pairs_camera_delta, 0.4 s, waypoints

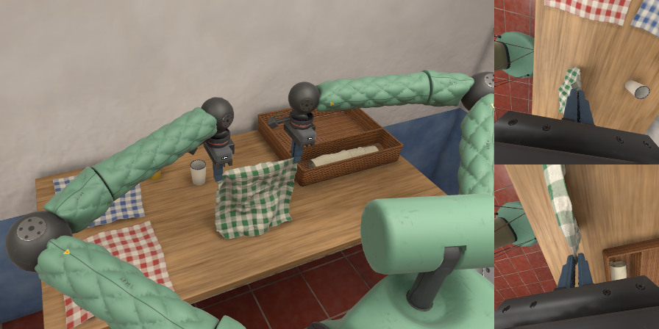R 152 -24 1265, -3 78 63, -39 -59 71, 7. L -85 32 1181, -3 78 63, -39 -59 71, 2. Base. Camera 1019, 4 -78 -63

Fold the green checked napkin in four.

R: position x=-18 y=+0 z=+53 rotation rx=+0.2 ry=-0.1 rz=+0.2 grip=-2 | L: position x=-18 y=+1 z=+53 rotation rx=+0.2 ry=+0.0 rz=+0.1 grip=+1 | base forward=+0 left=+0 turn_left=+0.0
